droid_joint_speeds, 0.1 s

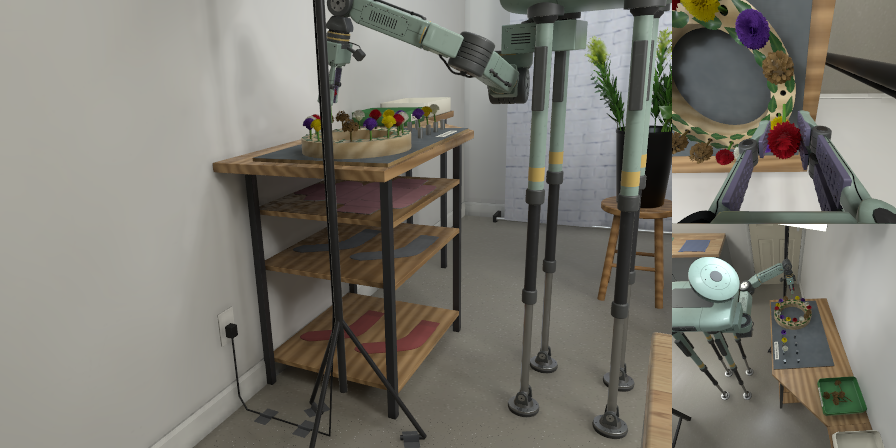R joints -94 104 68 80 -102 -100 8, 605 437 1033, 22 1 -97, -2 100 1, 33. Torso joints 606. Base. Camera -249 1802 1130, 51 -81 -28, -85 -52 -6

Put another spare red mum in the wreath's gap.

[-0.13, -0.12, 0.22, 0.26, 0.04, 0.27, -0.05, 0.74, 0.000, 0.000, 0.000, 0.00]
